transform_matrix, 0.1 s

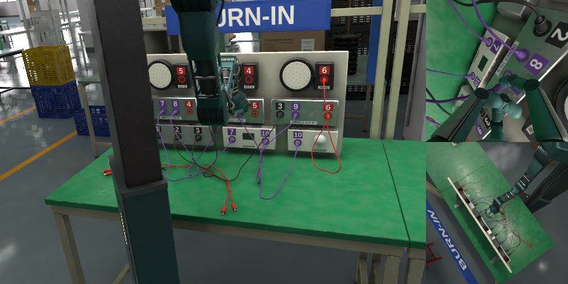R 354 383 202, 44 55 -71, 45 55 71, 20, tips 0 30 106, 11 6 148, -11 7 149. Base. Camera -232 -895 676, 32 87 -39, 93 -37 -7
matrix: -0.777 0.446 0.445 0.354 0.630 0.548 0.550 0.383 0.002 0.707 -0.707 0.202; gripper: 0.020; thumb: 0.000 0.030 0.106; index: 0.011 0.006 0.148; middle: -0.011 0.007 0.149
base: 0.000 0.000 0.000

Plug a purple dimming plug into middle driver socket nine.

matrix: -0.760 0.456 0.463 0.355 0.650 0.529 0.546 0.391 0.004 0.716 -0.698 0.190; gripper: 0.018; index: -0.010 -0.006 0.133; middle: 0.009 -0.005 0.133
